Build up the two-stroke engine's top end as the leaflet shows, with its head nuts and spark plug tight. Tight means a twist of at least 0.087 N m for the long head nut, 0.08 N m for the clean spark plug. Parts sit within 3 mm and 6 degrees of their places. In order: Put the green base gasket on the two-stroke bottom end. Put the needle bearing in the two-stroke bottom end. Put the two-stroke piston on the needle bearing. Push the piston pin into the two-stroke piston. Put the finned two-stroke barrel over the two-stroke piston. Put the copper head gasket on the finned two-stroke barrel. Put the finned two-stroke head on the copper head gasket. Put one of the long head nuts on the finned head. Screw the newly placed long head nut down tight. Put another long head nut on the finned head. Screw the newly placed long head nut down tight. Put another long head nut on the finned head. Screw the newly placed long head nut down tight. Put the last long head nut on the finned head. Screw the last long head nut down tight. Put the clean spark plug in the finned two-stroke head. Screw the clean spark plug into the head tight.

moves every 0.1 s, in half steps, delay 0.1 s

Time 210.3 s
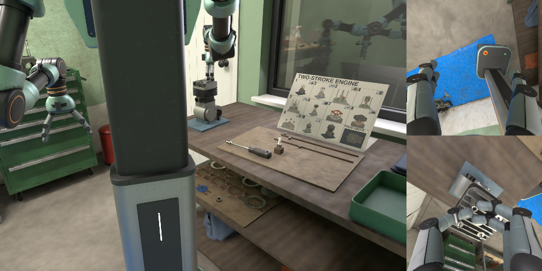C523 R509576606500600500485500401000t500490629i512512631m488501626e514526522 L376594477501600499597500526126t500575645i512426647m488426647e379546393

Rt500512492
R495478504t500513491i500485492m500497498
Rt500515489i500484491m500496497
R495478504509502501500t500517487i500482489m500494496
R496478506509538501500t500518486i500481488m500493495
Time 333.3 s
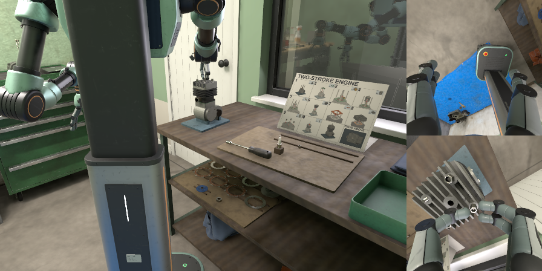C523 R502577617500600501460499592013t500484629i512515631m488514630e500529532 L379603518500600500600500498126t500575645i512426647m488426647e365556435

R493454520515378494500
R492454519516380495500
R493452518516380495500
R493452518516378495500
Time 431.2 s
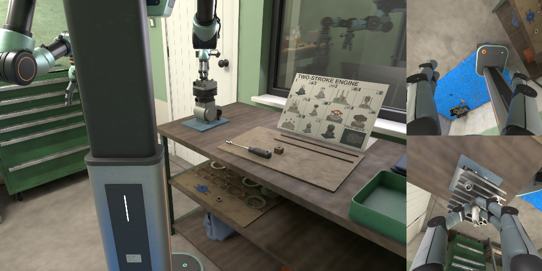C523 R501572607500600501473501404007t500487645i512510646m488513646e499516520 L380576518500600500600500498126t500575645i512426647m488426647e366530434

Rt500521489
R495462514m500483493
hold
Rt500522488i500484492m500482492
Rt500525486i500482491m500480491
Rt500527484i500479489m500477489
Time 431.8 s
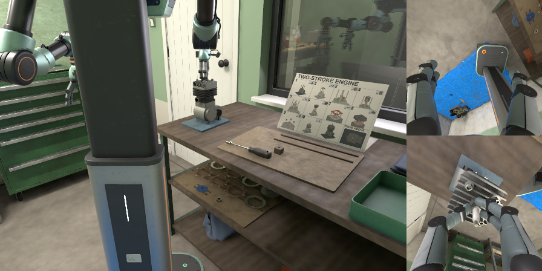C523 R501572607500600501473501404006t500488644i512509646m488513646e499516520 L380576518500600500600500498126t500575645i512426647m488426647e366530434

Rt500529483i500478489
R495462514513526500500t500528483m500476488
R497462512512572503500
R497462512512606503500
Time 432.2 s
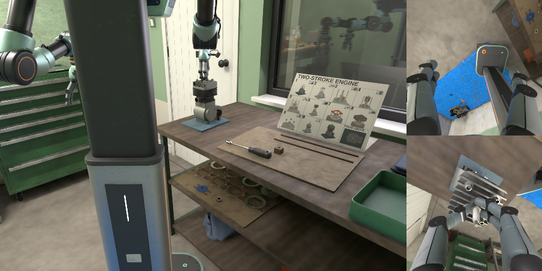C523 R501572607500600501466501406005t500489644i512509646m488512646e499516520 L380576518500600500600500498126t500575645i512426647m488426647e366530434

R497462510511618504500m500479489
R496464511511620504500
R496464511511622504500
R496464511512618503500
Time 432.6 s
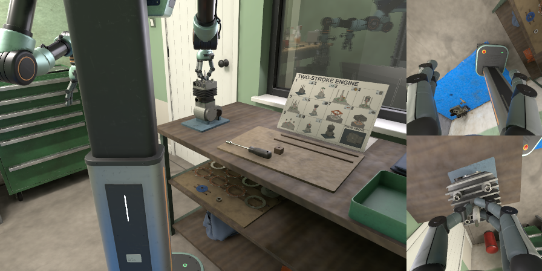C523 R502572606500600501405500470003t500489644i512508646m488510645e499516520 L380576518500600500600500498126t500575645i512426647m488426647e366530434

R494464512512620503500
R494464512511620504500
R495464514511620504500
R495464514511620504500
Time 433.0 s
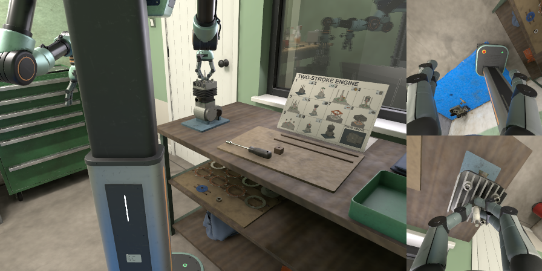C523 R501572606500600501416499554003t500489644i512508646m488510645e499517519 L380576518500600500600500498126t500575645i512426647m488426647e366530434

R495464514511618504500
R495464514511622504500
R496466515510620503500
R496466515510622503500
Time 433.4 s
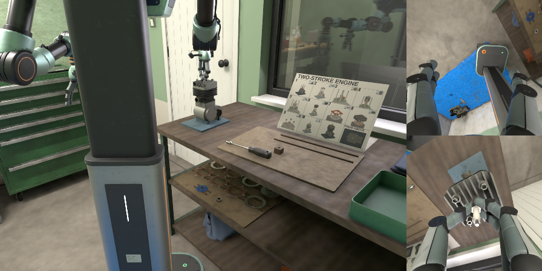C523 R501572605499600501486499599003t500489644i512508646m488510645e499517519 L380576518500600500600500498126t500575645i512426647m488426647e366530434

R496464515512622503500
R496464515512618503500
R498464517511618504500
R498464517510618503500
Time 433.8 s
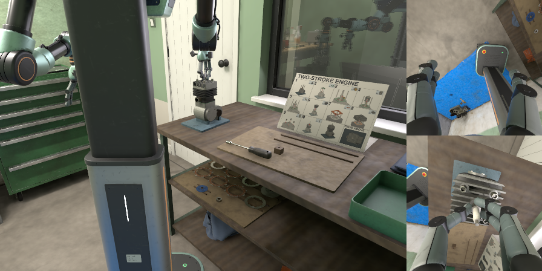C523 R500572606499600501567499574003t500489644i512508646m488510645e499517519 L380576518500600500600500498126t500575645i512426647m488426647e366530434

R499464516510620503500
R499464516512620503500
R499464516512620503500
R499462516511620504500
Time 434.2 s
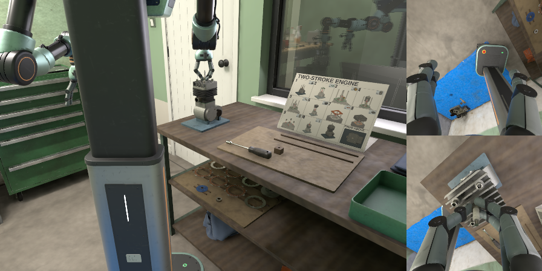C523 R500572606500600502600500496003t500489644i512508646m488511645e498517519 L380576518500600500600500498126t500575645i512426647m488426647e366530434

R501462514511620504500
R501462514511622504500
R501462514511622504500
R500462513511596502500t500515493i500489495m500489496
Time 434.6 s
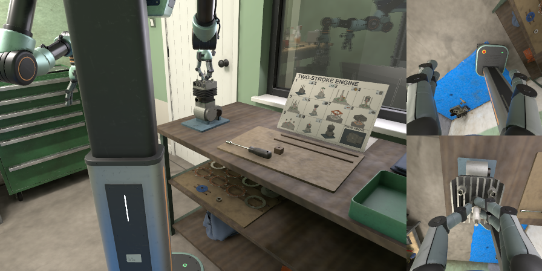C523 R500572607499600501561501421003t500490644i512508646m488511645e499516520 L380576518500600500600500498126t500575645i512426647m488426647e366530434

R498462514511556502500t500499500i500499500m500499500
R497462512511522502500t500498500i500501500m500501500
Rt500497499i500502499m500502499
R497466512512500499500t500497500i500503499m500502499
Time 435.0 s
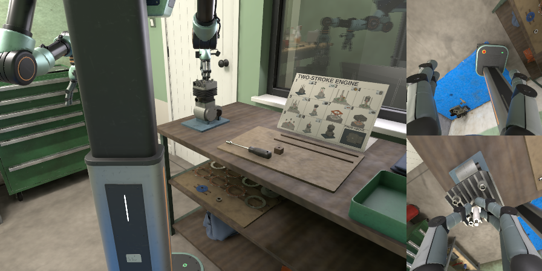C523 R501572607499600501528501404008t500487645i512510647m488513646e499516520 L380576518500600500600500498126t500575645i512426647m488426647e366530434

Rm500502499
Rt500499500i500502500
Rm500501500
Ri500501500
R498468514i500501500
R498470514
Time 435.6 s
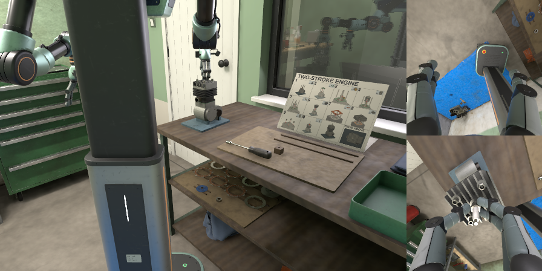C523 R501572607500600501528501404013t500485644i512513646m488515645e499516520 L380576518500600500600500498126t500575645i512426647m488426647e366530434

Ri500499500m500499500
Ri500502500
Rt500498501m500500501
R498464514512492499500
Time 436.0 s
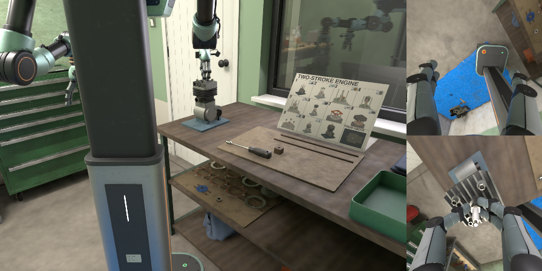C523 R501572607500600501528501404013t500485644i512515646m488515646e499516520 L380576518500600500600500498126t500575645i512426647m488426647e366530434

R497466512513452498500i500502501
R495466514512408496500m500501500
R494466512512386496500t500499500m500501500
R496466511512378496500
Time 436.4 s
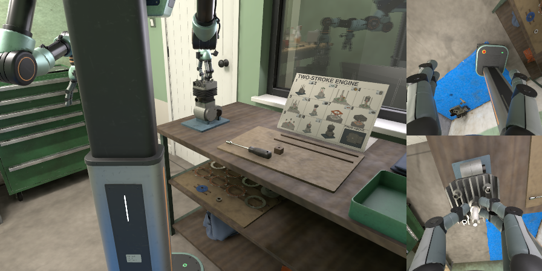C523 R500572606500600501575501434016t500483645i512516647m488516646e499516520 L380576518500600500600500498126t500575645i512426647m488426647e366530434

R498468511512382496500
R498468511511380494500
R498468511511380494500
R497470512512378496500m500501500
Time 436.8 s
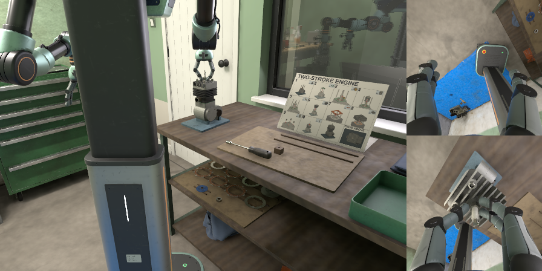C523 R500572606500600501599500514017t500482645i512517647m488516646e498516520 L380576518500600500600500498126t500575645i512426647m488426647e366530434

R498470511512380496500
R498468511512382496500
R500468510511378494500
R500468513511378494500
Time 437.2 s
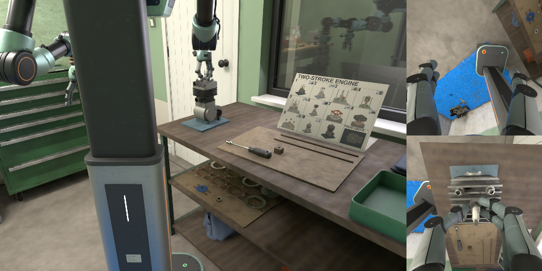C523 R501572606500600501553499585018t500482645i512517647m488517646e499517519 L380576518500600500600500498126t500575645i512426647m488426647e366530434

R500470513511380494500
R500468513512380496500
R500468513512380496500
R500468513511378494500
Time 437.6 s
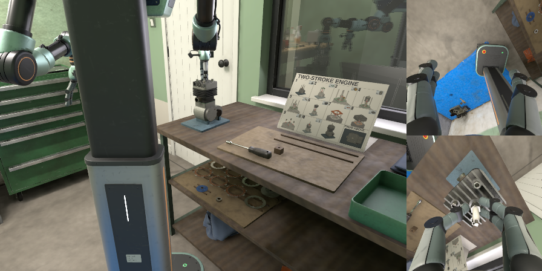C523 R501572606500600502469498595018t500482645i512517647m488517646e499517519 L380576518500600500600500498126t500575645i512426647m488426647e366530434

R498468514511382494500
R498468514511378494500
R499468516511378494500
R499470516511378494500
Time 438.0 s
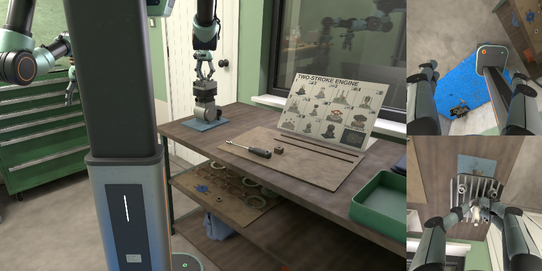C523 R501572606500600502408499538018t500482645i512517647m488517646e499517519 L380576518500600500600500498126t500575645i512426647m488426647e366530434

R496468515511378494500
R496468515511382494500
R496466515512382496500
R496466515512380496500
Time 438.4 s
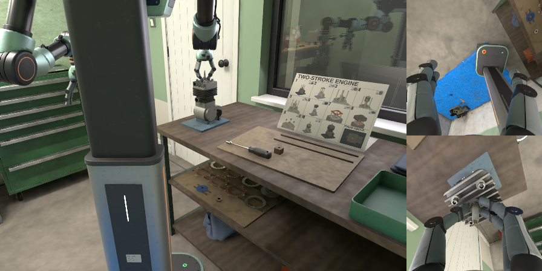C523 R501572606500600501411501454018t500482645i512517647m488517646e499516520 L380576518500600500600500498126t500575645i512426647m488426647e366530434

R496468515511378494500
R496468515511386494500t500503500i500495499m500497500
R496468515512424496500t500504500m500496500
R498466514512462499500i500495500m500496500
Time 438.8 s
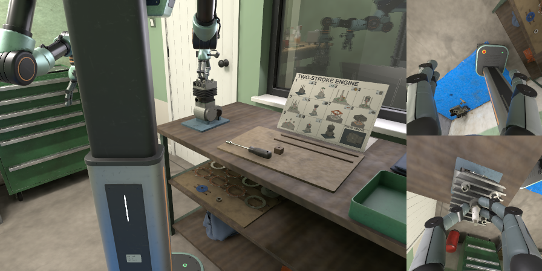C523 R501572607500600501467501405013t500485645i512514646m488515646e499516520 L380576518500600500600500498126t500575645i512426647m488426647e366530434

R497466512t500504500i500496500m500496500
Rt500499500i500501500m500496500
Rm500495500
Rt500507497i500494498m500496498
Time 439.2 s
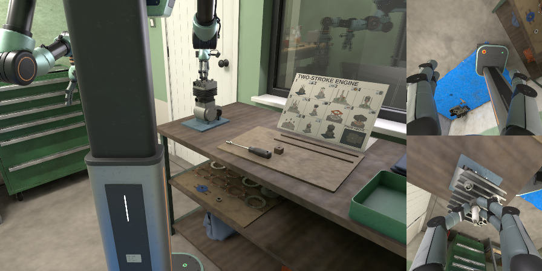C523 R501572606500600501473501404012t500484646i512513647m488512647e499516520 L380576518500600500600500498126t500575645i512426647m488426647e366530434

R498466514513508500500t500519492i500485495m500489495
R499466516513548500500t500518492i500487495m500490495
R498466514512592503500t500518492i500487495m500488495
R498466511512612503500t500520490i500485493m500485493
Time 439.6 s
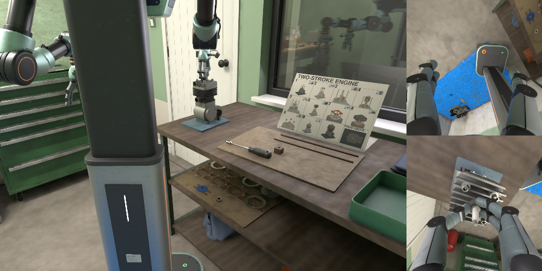C523 R501572606500600501443501418007t500487645i512510646m488511646e499516520 L380576518500600500600500498126t500575645i512426647m488426647e366530434

R498468511511620504500t500523488i500482492m500483492
R498468511511620504500t500526485i500480490m500480490
R498468511511622504500t500528483i500478489m500478489
R497468512511620504500t500529482i500478488m500477488
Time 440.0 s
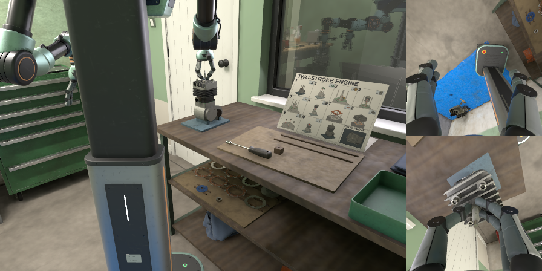C523 R501572606500600501400500491006t500488644i512509646m488511646e499517519 L380576518500600500600500498126t500575645i512426647m488426647e366530434

R497468512511620504500t500529483
R496468511511618504500i500479489
R496466511510620503500
R494468512510622503500
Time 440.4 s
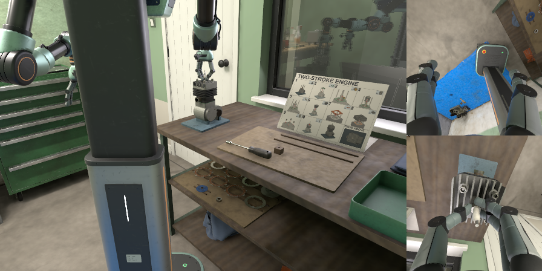C523 R501572605500600501429499570003t500489644i512508645m488510645e499517519 L380576518500600500600500498126t500575645i512426647m488426647e366530434

R495468514510622503500
R495468514512618503500
R495468514512620503500
R495468514511622504500
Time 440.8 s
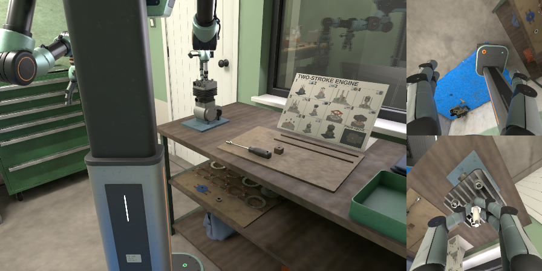C523 R501572605500600501507499600003t500489644i512508645m488510645e499517519 L380576518500600500600500498126t500575645i512426647m488426647e366530434

R496468515511622504500
R498468514511620504500
R498466514511618504500
R499466516510622503500
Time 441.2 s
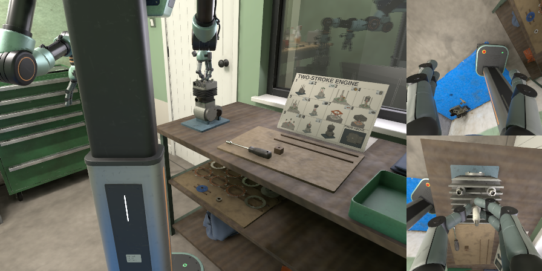C523 R500572606499600502582500557003t500489644i512508645m488510645e499517519 L380576518500600500600500498126t500575645i512426647m488426647e366530434

R499466516510618503500
R499466516511618504500
R499466516512618503500t500527485
R501466514511622504500
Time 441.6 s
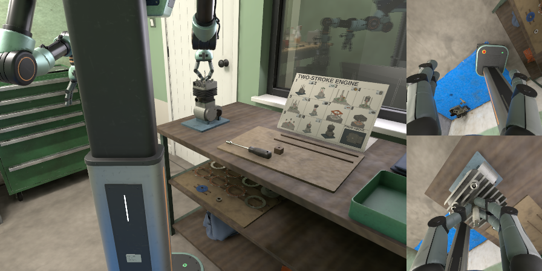C523 R500572606500600501596500474003t500489644i512508645m488510645e498516520 L380576518500600500600500498126t500575645i512426647m488426647e366530434

R501466514511618504500
R500466513511618504500
R500466513512610503500t500521489i500484492m500483492
R500466513511578502500t500507497i500494498m500494498
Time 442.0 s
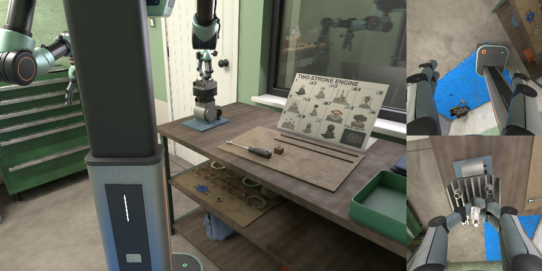C523 R501572607500600502544502410003t500489644i512508645m488510645e499516520 L380576518500600500600500498126t500575645i512426647m488426647e366530434

R498464511511538502500t500499500i500501500m500501500
Rt500498500i500502500m500502500
R498466514t500498500i500504500m500503500
R498468514512500499500t500498499
